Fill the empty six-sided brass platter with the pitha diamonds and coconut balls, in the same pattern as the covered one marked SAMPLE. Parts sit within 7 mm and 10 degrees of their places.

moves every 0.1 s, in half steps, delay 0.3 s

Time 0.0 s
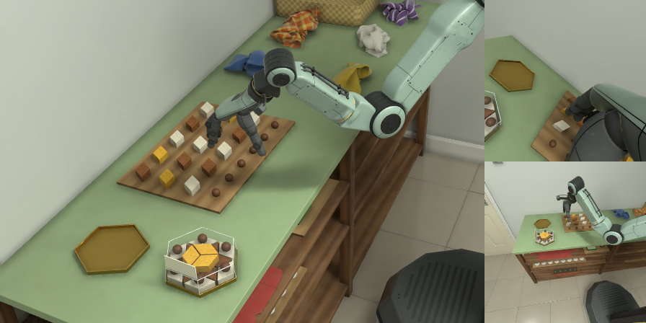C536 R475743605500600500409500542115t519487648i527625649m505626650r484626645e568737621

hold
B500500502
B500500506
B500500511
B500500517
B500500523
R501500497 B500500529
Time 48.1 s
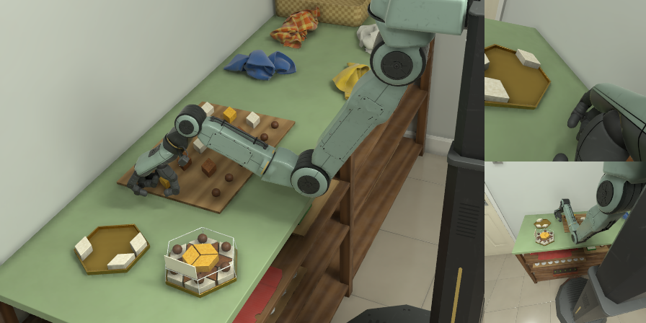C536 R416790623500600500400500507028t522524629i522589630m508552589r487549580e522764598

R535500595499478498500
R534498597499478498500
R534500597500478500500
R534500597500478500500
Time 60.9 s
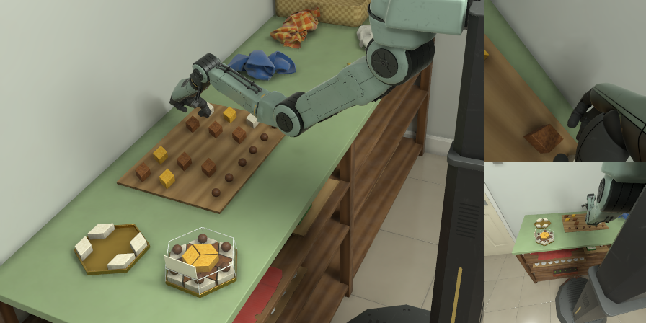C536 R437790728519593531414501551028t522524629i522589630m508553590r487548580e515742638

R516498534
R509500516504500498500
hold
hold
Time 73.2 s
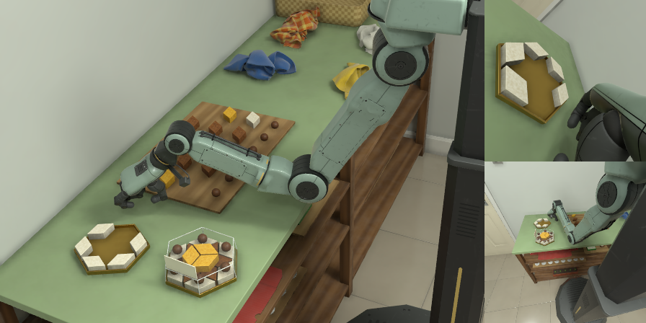C536 R408790614492595530402499478027t522524628i522588630m508552589r487549579e520764593

R557500585495516498500
R556500583495516498500
R557500585495516498500
R557500585494516497500
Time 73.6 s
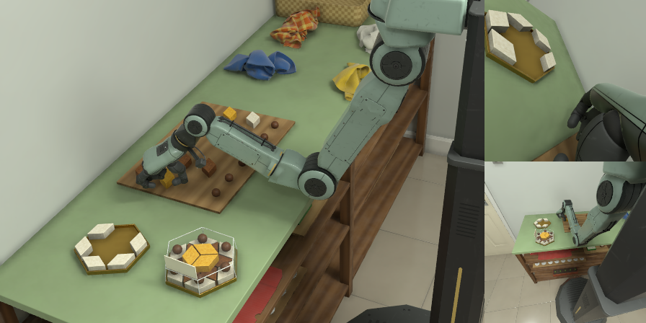C536 R421790633497596526401499490027t522524628i522588630m508552589r487549579e527766599

R557500585493516499500
R557500585493516499500
R558500582495516498500
R556498583496516500500
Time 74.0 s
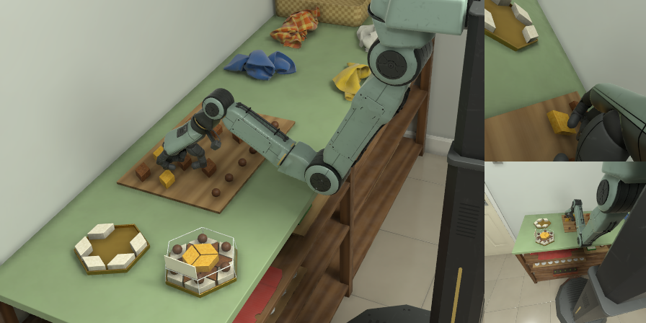C536 R434790652500598521400500502027t522524628i522588630m508552589r487549579e533767605

R556500583494516501500
R557500585494516501500
R557500585496516500500
R557500585496516500500
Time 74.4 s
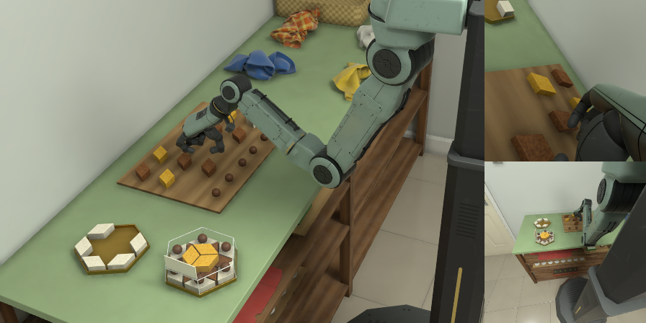C536 R447790671502599516401500514027t522524628i522588630m508552589r487549579e537767611

R556500583494516501500
R556500583494516501500
R557498585494516501500
R559500584494516501500
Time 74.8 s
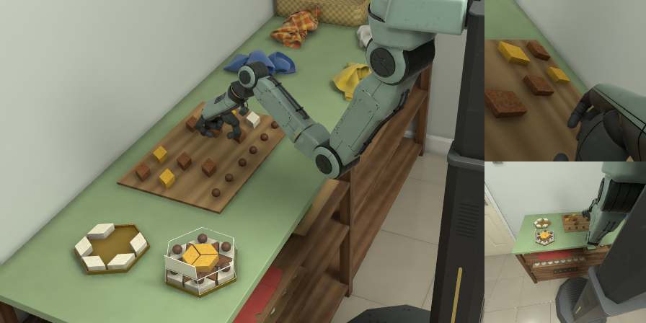C536 R460790689503599511404500526027t522524628i522588630m508552589r487549579e540766619

R557498581496516502500
R552498574496516502500
R543500563495516503500
R533500548496514502500
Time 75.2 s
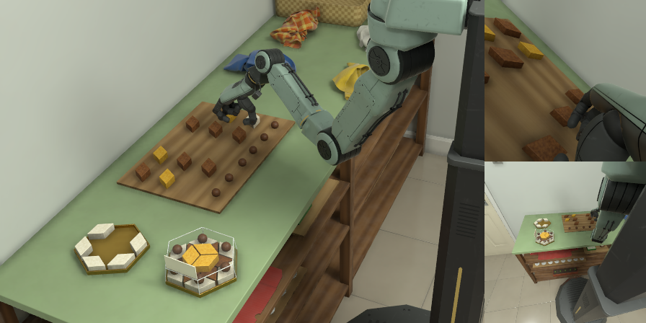C536 R473790708502600504408500538027t522524628i522588630m508552589r487549579e543762629

R522500532498510501500
R510498515
hold
R500500500
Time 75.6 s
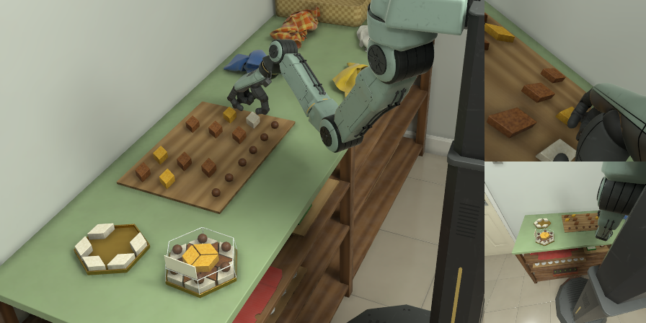C536 R483790722501600500413500549027t522524628i522588630m508552589r487549579e545758637

hold
hold
hold
R499500498
R498500496
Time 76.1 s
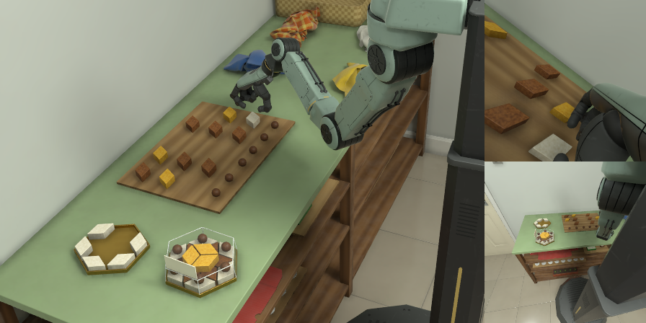C536 R484790724500600500414500550027t522524628i522588630m508552589r487549579e546758638

R498500496
hold
hold
R501514502500498500500
R501528502
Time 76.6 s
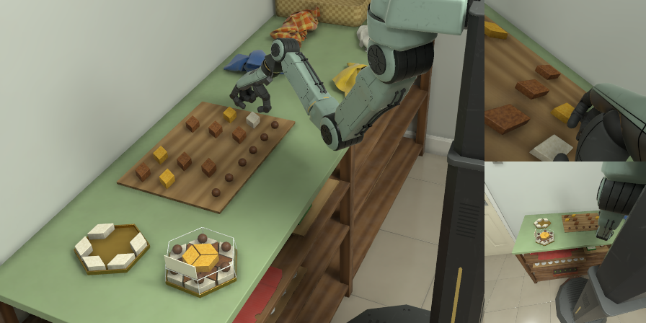C536 R484790724500600500414500550027t522524628i522588630m508552589r487549579e546758638

R503538501
R500540500
R500530500
R500518500
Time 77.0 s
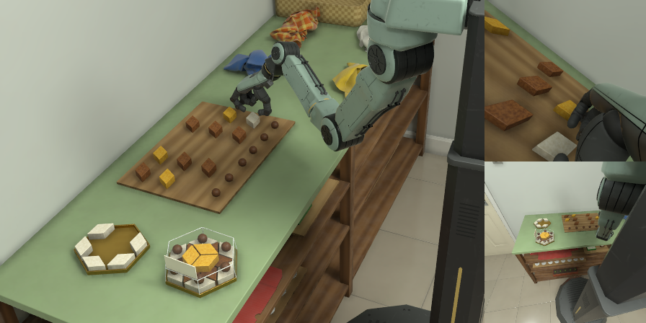C536 R484794724500600500413500549027t522524628i522588630m508552589r487549579e546758637

R500508500
R502502499
R502500499
hold
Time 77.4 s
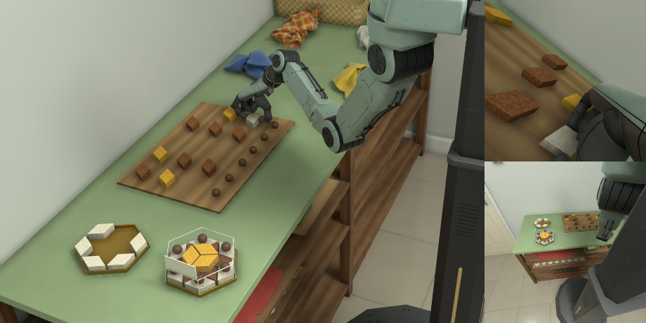C536 R484800724500600500413500549027t522524628i522588630m508552589r487549579e547759636

Rt500502500i500498500
Rt500505500i500495500
hold
R500500500t500504500i500495500
Rt500499500i500499500
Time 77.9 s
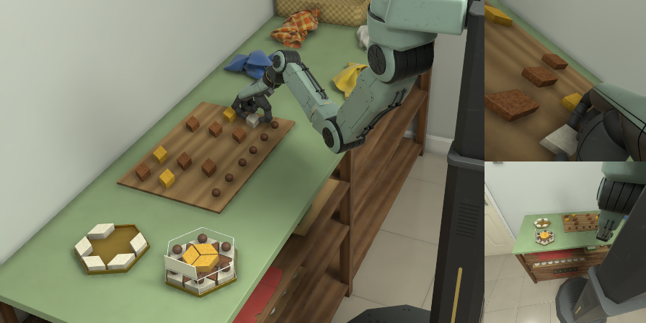C536 R484800724500600500413500549026t522524628i522588630m508552589r487549579e547759636

Rt500500499i500498499m500500499
Rt501502499i501496498m500500496r500500496
hold
R500498500t500504499i500496499m500500496
R500492500m500500496r500500497
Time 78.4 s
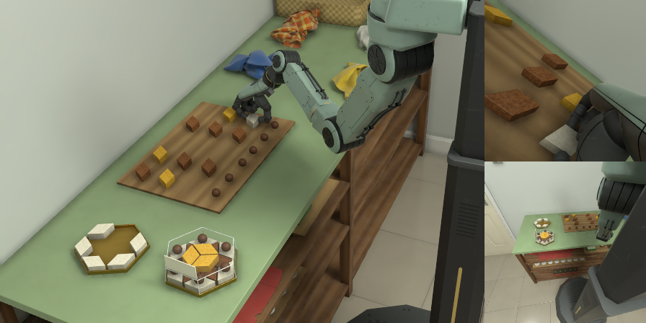C536 R484800724500600500413500549021t522527629i523583631m508552589r487549579e547759636

R500484500t500504499i501496499m500500496r500500497
R500472500i501495499m500500496r500500497
R498462496498498501500m500500496r500501497
R483460477498494501500
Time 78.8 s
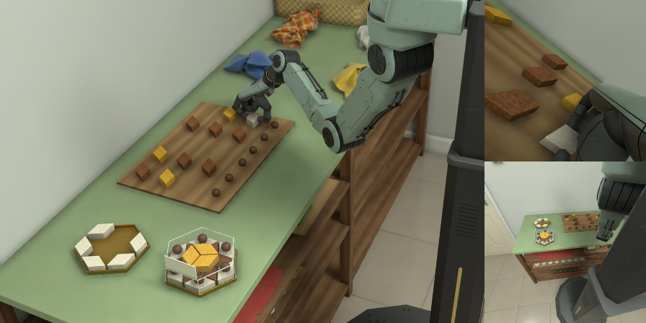C536 R484800724500600500413500549019t522529628i523582630m508552584r487549575e547759636

R467464456500490500500m500501497r500501497
R452474433500484500500
R442484418500480500500m500501498r500501498
R437492413500480500500
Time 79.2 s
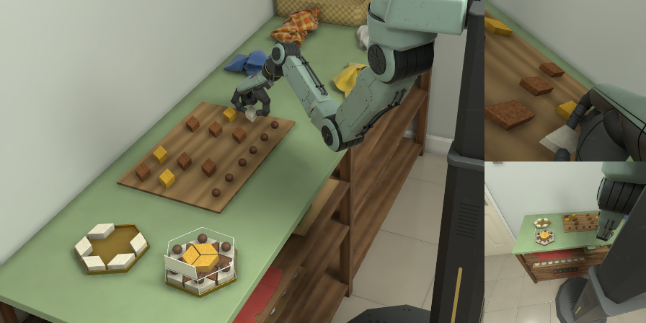C536 R483792722500600500412500548017t523530628i523581630m508552579r487549571e546759637

R436496412497480499500r500502499
R436500412497480499500
R436500412498480501500
R437500409498480501500
